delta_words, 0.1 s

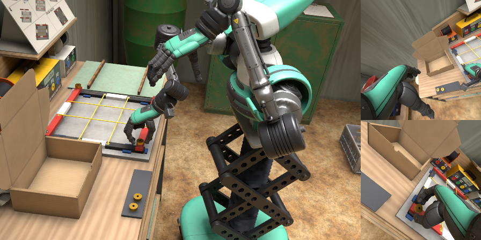R -67 777 1038, -1 100 0, -100 -1 -1, 30, tips 15 25 124, 23 69 125, 6 71 125, -10 41 60, -22 41 54. L 27 433 846, 0 100 0, 98 0 18, 96, tips 15 12 123, 21 -106 124, 4 -106 125, -13 -107 122, -28 -104 102. Base. Camera 1701, 5 55 83, 100 -9 0

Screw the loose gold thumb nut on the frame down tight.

R away 1 ccw 27 close 1t500500500i500500500m500499500r500500502l501500502 L right 0 B500500500
